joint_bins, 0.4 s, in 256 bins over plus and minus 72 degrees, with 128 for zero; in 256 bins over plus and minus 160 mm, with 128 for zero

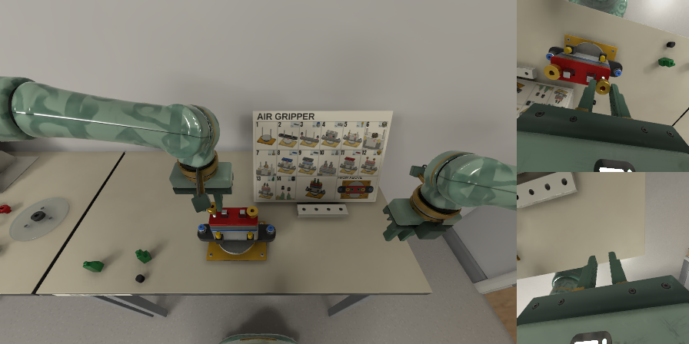R joints 89 75 -102 130 104 -92 83, 339 -321 142, 0 0 -100, 1 -100 0, 23. L joints 104 32 -107 117 119 -91 111, 387 108 195, -1 1 -100, 0 100 1, 25. Torso joints 378. Base. Head 0 48. Camera 131 0 593, 67 0 -74, 0 -100 0

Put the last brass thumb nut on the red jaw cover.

128 128 128 128 128 128 128 52 126 128 127 128 125 129 128 2 128 128 128 128 128 128
